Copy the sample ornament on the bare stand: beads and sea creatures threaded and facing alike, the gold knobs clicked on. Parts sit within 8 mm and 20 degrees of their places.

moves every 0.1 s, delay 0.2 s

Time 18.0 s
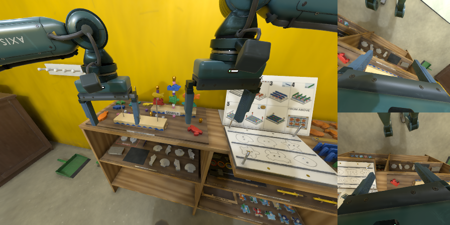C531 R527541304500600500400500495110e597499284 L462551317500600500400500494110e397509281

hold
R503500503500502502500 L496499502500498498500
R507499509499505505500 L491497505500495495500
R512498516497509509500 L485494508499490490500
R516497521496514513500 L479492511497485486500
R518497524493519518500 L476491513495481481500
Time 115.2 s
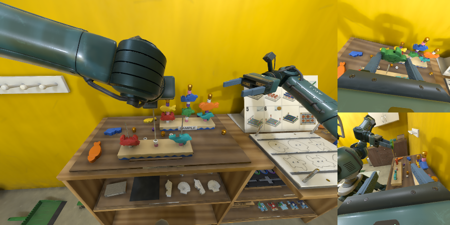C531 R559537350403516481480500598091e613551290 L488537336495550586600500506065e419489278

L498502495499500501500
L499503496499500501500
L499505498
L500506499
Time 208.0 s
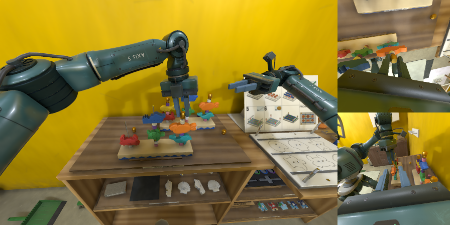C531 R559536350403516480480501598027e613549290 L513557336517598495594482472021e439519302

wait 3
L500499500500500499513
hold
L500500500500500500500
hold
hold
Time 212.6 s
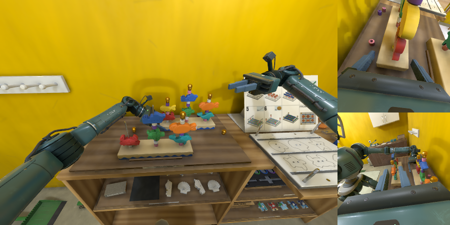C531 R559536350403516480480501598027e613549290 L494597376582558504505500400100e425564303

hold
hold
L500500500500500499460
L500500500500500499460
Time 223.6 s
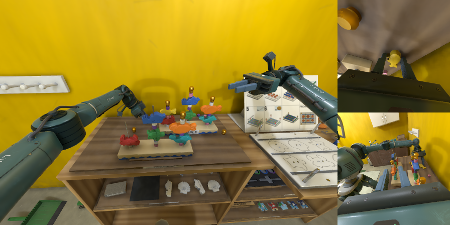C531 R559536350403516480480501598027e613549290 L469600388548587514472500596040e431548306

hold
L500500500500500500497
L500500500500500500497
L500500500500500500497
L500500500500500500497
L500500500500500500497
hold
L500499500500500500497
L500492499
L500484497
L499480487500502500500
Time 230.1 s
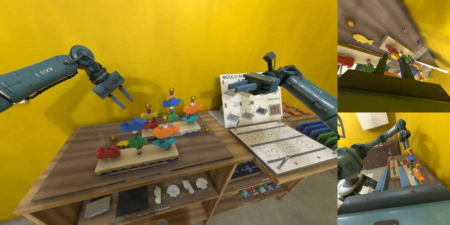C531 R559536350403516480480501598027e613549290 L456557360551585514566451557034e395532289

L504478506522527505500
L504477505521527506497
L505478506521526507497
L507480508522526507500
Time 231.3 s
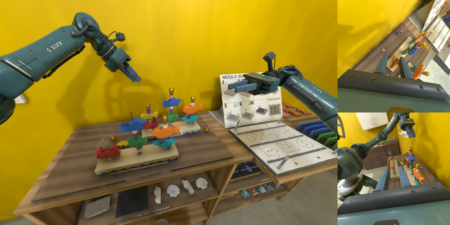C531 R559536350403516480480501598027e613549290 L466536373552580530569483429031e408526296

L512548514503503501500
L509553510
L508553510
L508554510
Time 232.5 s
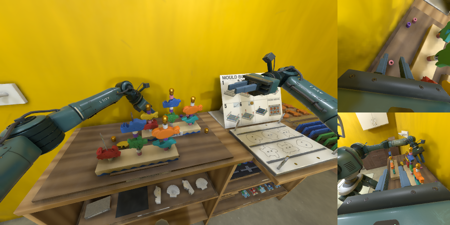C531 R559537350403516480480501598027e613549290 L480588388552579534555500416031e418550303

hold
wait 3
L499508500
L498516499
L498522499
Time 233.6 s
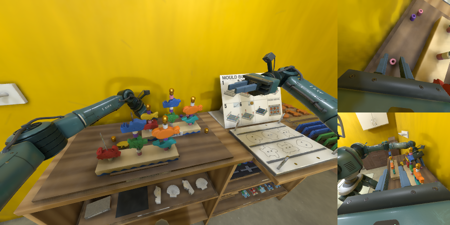C531 R559537350403516480480501598027e613549290 L479598388552579534555500416031e417554302

L500503500
hold
L500500500500499500497
hold
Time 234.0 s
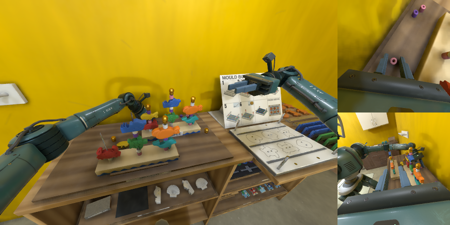C531 R559537350403516480480501598027e613549290 L479600388552579534555500416031e418556302

L500499500500500500497
hold
L500500500500500500497
hold
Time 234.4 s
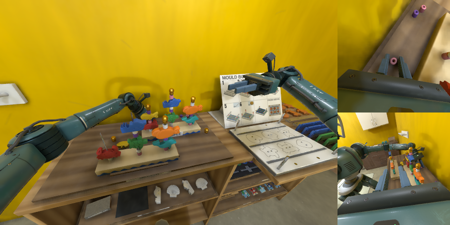C531 R559537350403516480480501598027e613549290 L479600388551579534555500417025e418556302

L500500500500500500497
hold
L500500500500500500497
hold
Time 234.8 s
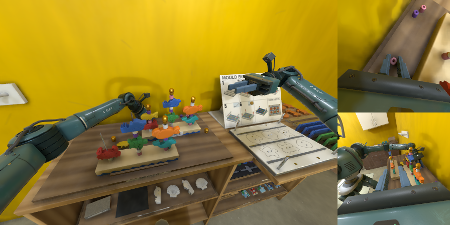C531 R559537350403516480480501598027e613549290 L479600388551579534555500417019e418556302

L500500500500500500497
hold
L500500500500500500497
L500500500500500500497
L500500500500500500497
L500500500500500500497
hold
L500499500500500500497
L499492499
L497484498
L486481493
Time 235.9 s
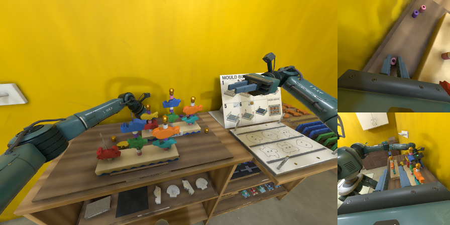C531 R559537350403516480480501598027e613549290 L479600388551579534555500417016e418556302

L474482487
L462482483
L458483480
L455484479
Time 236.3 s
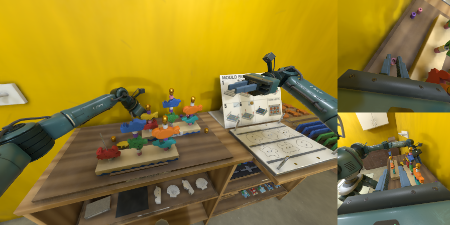C531 R559537350403516480480501598027e613549290 L472592384551579534555500417016e411553300

L455485478
L457483476
L460483473
L467480468
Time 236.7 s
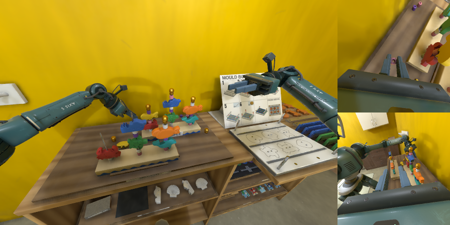C531 R559537350403516480480501598027e613549290 L453585376551579534555500417016e395551290

L476478462499499501500
L489477457499497501500
L500477455500495500500
L507478455500494500500
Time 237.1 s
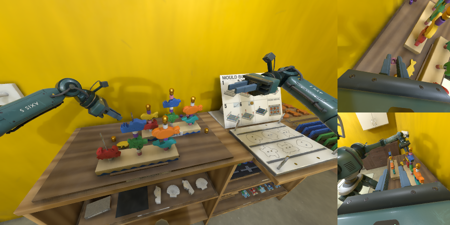C531 R559537350403516480480501598027e613549290 L441576361550579535556500417016e382549277

L510478455499494500500
L512478455499494500500
L512479456499495500500e491488479
L511481460500496500500
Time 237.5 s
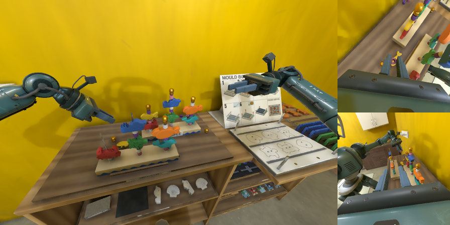C531 R559537350403516480480501598027e613549290 L443567342547579539563500423016e374545265

L510483466500497500500
L507487475499498500500
L505492483
L503496491
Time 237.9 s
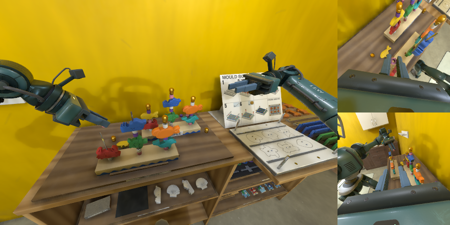C531 R559536350403516480480501598027e613549290 L448558327545579542568501426016e370541257

L501498497500500499500
hold
hold
hold
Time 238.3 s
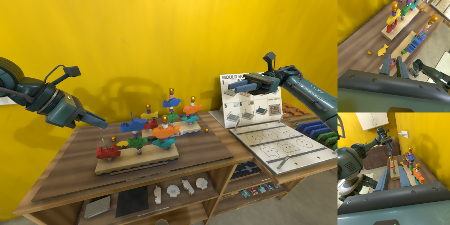C531 R559536350403516480480501598027e613549290 L448557323545579542568500427016e370540255

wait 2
L500501499
L499502497
L498502495
L498502495
L498503495500499500500
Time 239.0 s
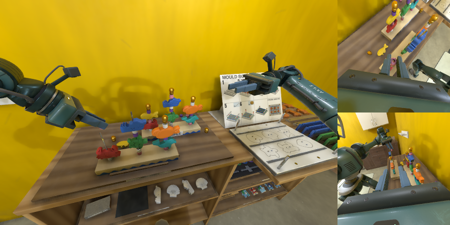C531 R559537350403516480480501598027e613549290 L448557323545579542568500427016e370540254

L498503495
L498503496
L498504498
L499506499
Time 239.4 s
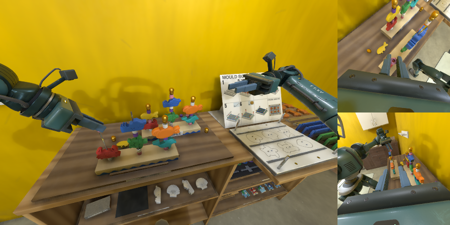C531 R559537350403516480480501598027e613549290 L447558321545579542569500427016e369541252

L500506500
L500506500
L500506500
L500507500
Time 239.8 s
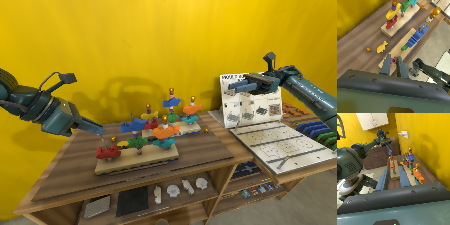C531 R559537350403516480480501598027e613549290 L447560320545579542569500427016e368541250

L500504500500500501497
L500502500500500500497
L500500501500500500497
hold
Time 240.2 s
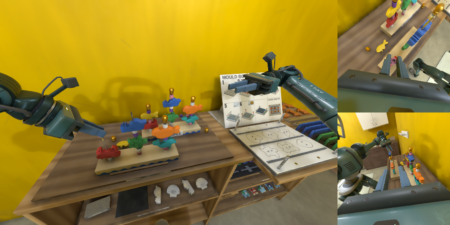C531 R559536350403516480480501598027e613549290 L447562320544579542569500427016e368542250

L500500500500500500497
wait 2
L500507501
L499514501
L499523501501500500500
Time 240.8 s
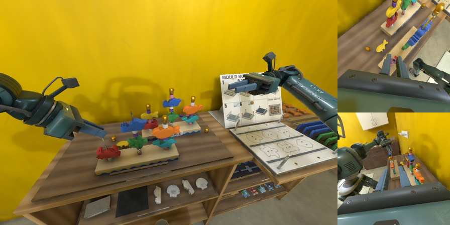C531 R559536350403516480480501598027e613549290 L447563320545579542569500427016e368542250

L499527501
L499526501
L499521501
L499516501
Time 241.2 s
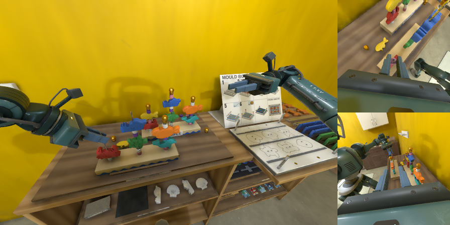C531 R559536350403516480480501598027e613549290 L447571320545579543569500427016e367544248

L499511501500500500511
hold
hold
hold
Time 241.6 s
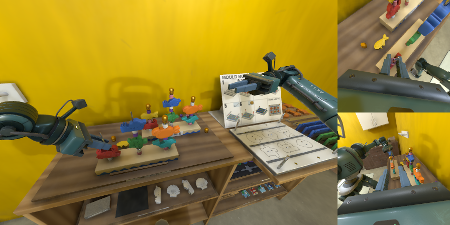C531 R559536350403516480480501598027e613549290 L447577320545579543569500427017e367546246

L501500499
hold
hold
hold
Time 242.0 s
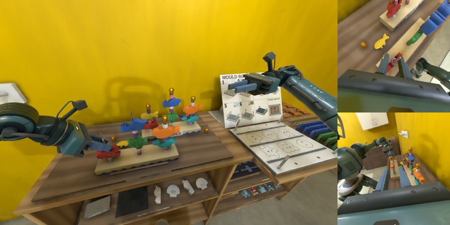C531 R559537350403516480480501598027e613549290 L447578320545579543569500427027e367546246

L497494497
L493488493
L490484489
L489483484
L489482476
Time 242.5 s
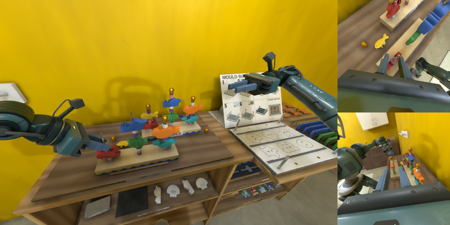C531 R559537350403516480480501598027e613549290 L446576319545579543569500427027e367545244

L488483470
L481489476
L474496489
L474503506
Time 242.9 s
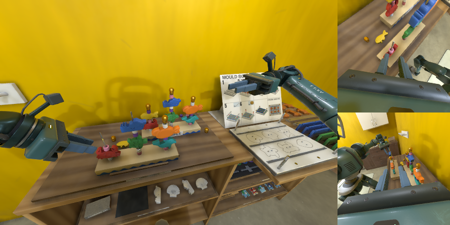C531 R559537350403516480480501598027e613549290 L441568309545579543569501427027e365543233

L479509517
L485510518
L490507513
L495503506
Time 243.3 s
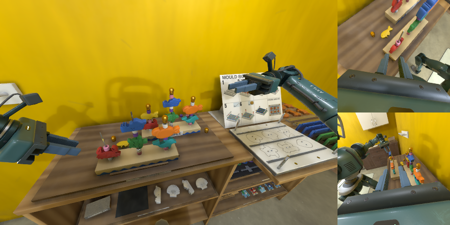C531 R559536350403516480480501598027e613549290 L431569310545578543569500427027e365543225

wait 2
L500500500
hold
R501500500 B500500501
R502500499 B500500502
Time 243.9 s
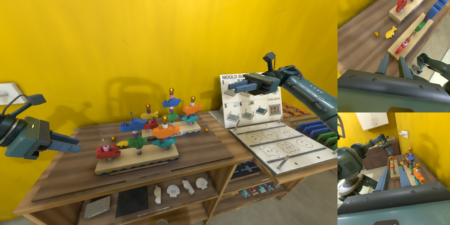C531 R559537350403516480480501598027e613549290 L428571313545579543569500427027e365543226

R504500498500501500500 B500500504
R505500498 B499500506
R507500498500502500500 B499500508
R509500497500502500500 B499500509
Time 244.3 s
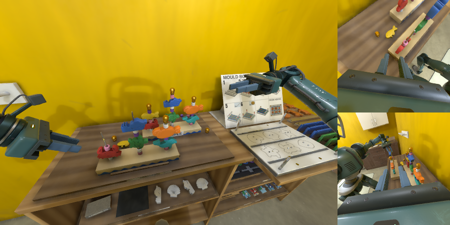C531 R560537350403516481481501598027e614549289 L428571313545579543569500427027e365543227

R510500496500502500500 B500500510
R511500495500502500500 B500500512
R512500495500503500500 B499500513
R513500494500503500500 B499500515
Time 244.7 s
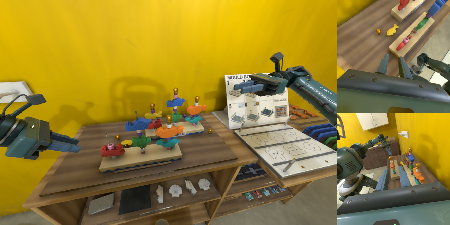C531 R563537348403516484483501599027e616549286 L428571313545579543569500427027e365543227

R514500493500503500500 B499500516
R515500493500504500500 B499500518
R517500493500504500500 B499500519
R518500491500504500500 B499500520
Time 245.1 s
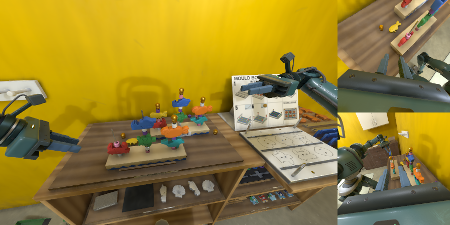C531 R568536346402516487487501599027e620550282 L428571313545579543569500427027e365543226

R518501491500504500500 B499500520
R518500490500504500500 B498500521
R519499489500504500500 B498501523
R520500488500504500500 B498501524
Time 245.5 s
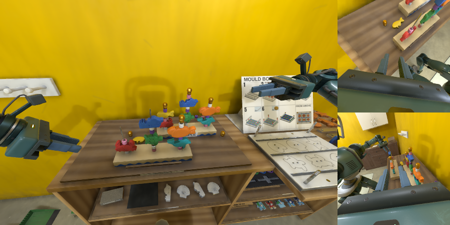C531 R576537342401516494494501600027e624550274 L428571313545579543569500427027e365543227

R520501488500505500500 B499500524
R520500488500505500500 B499500524
R521500487500505500500 B499500525
R520500486500505500500 B498500525
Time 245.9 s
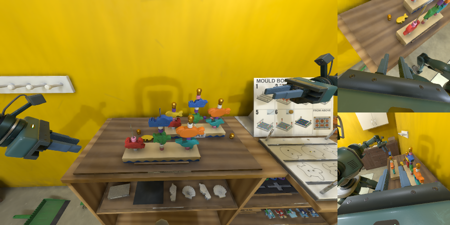C531 R585537337401516501501501600027e629549266 L428571313545579543569500427027e365543228

R520500486500505500500 B498500525
R520500485500505500500 B498500525
R519500485500505500500 B499500526
R519500485500505500500 B499500526
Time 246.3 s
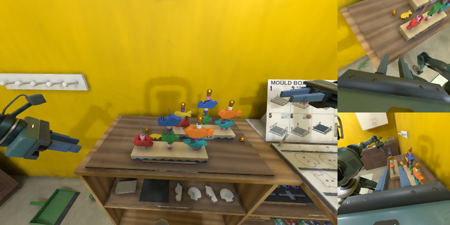C531 R593537332402516508508501600027e632548257 L428571313545579543569500427027e365543228

R519500485500504500500 B498500525
R518500484500504500500 B498500524
R518500484500505500500 B498500524
R517501485500505500500 B499500524
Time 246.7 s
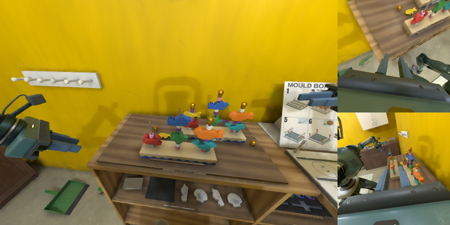C531 R601536325402516515515501599027e634545247 L428571313545579543569500427027e365543228

R516501485500504500500 B499500523
R515500485500504500500 B499500522
R514500485500504500500 B498501521
R513500486500504500500e500498483 B499501520
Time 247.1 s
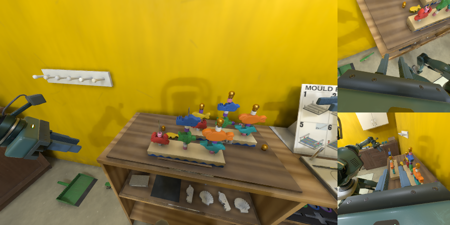C531 R608537319404516522522501598027e635542238 L428571313545579543569500427027e365543227

R512500487500504500500e499498484 B499500519
R512500488500504500500 B499500518
R512501488500503500500 B499500517
R510500488500503500500 B499500516
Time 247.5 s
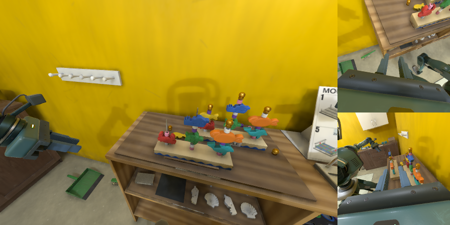C531 R614536313405516528528501596027e635540231 L428571313545579543569500427027e365543227

R508500490 B499500514
R508500490500502500500 B499500513
R506500491500502500500 B499500511
R505500493500502500500 B499500510
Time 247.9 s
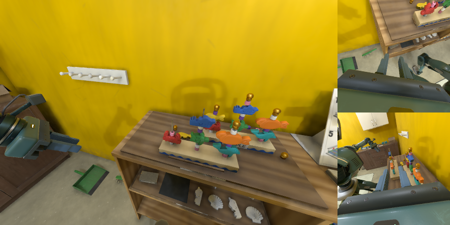C531 R617536309406516531531501595027e634538226 L428570313545579543569500427027e365543226

R505500494500502500500 B500500508
R504500495 B500500506
R503500497 B500500505
R502500498
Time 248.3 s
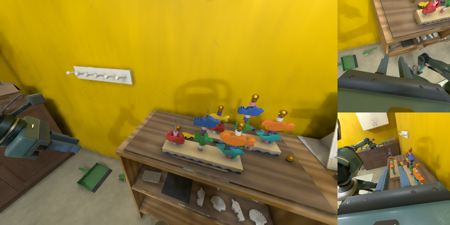C531 R620536305407516534535501594027e633537223 L428570313545579543569500427027e365543227

hold
hold
hold
R492500503498500500540 L505495504500502498500
R483501507496500499540 L510490509501505496500
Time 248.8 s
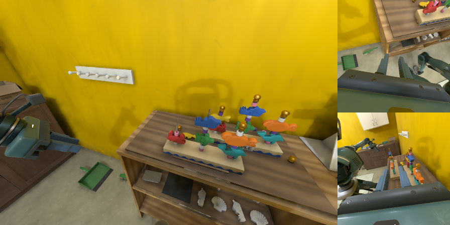C531 R621536305407516534535501594027e633536222 L428570313545579543569500427027e365543226

R472502512492499498540 L516484515502508493500
R464502515489499497540 L521480519503512489500
R456502519485500496540 L527474523505517485500
R451502520483501495534 L530471524506520481500
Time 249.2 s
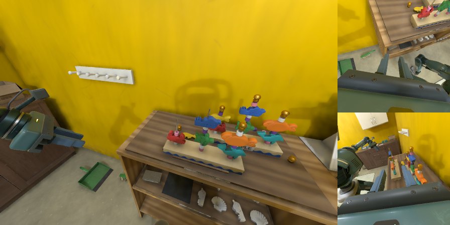C531 R614537307407519533534506594049e633536222 L432567317552575541564498423027e365544232

R450503520481501495500 L531468524508521478500
R450504520479501494500 L530468524509521477500
R450504521477502493500 L529468525510520477500
R450504521476504492500 L528468524510518478500
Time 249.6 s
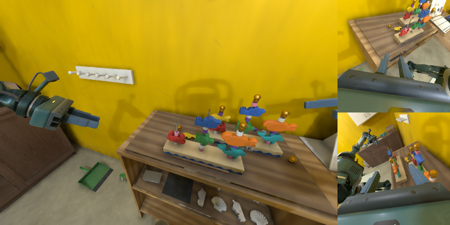C531 R594538315409533527536525590085e634536228 L444555326578556528539491408027e367545247

R450503520475505491500 L524472522508514482500
R450503519475506490500 L520476519506511486500
R450503519475508488500 L515482514504507490500
R450504519475509487500e473503567 L511488510503503494500
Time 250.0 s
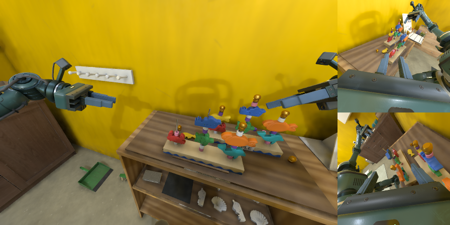C531 R573540323415551516544549575092e634545249 L455542336596526511512496401027e374551264

R451504519475510487500 L505494505502501497500
R451503519476511486500
R451503519477512485500
R451504519478512484500
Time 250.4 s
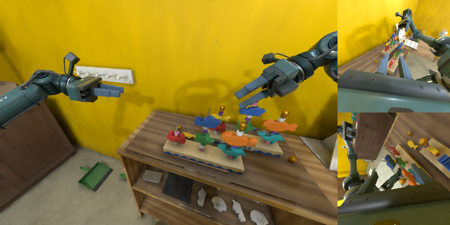C531 R553541331427569505562562549092e623548278 L460536341599516505505500400027e379552272

R453507520479514483500
R456512520480515482500
R463523519480517480500e453480526
R474536518481517479500e460484518
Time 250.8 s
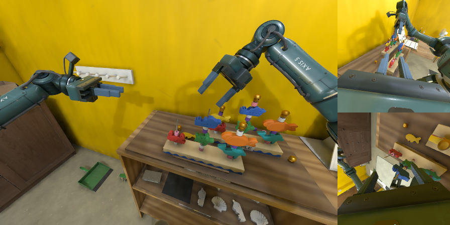C531 R533543340445583491581556516092e603540298 L460536341599516505505500400027e379552272

R488546516485516481500e471491512
R499552513488514483500e481500508
R505554511491512485500
R506553510493511486500
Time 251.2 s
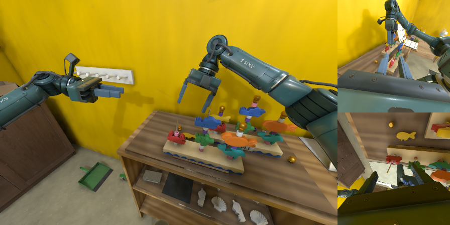C531 R521557347467592478594530483092e586534307 L460537341599515505505500400027e379553272

R506550510494509488500
R505542508495507491500 L500500500
R504531506497505494500
R503521504499503496500
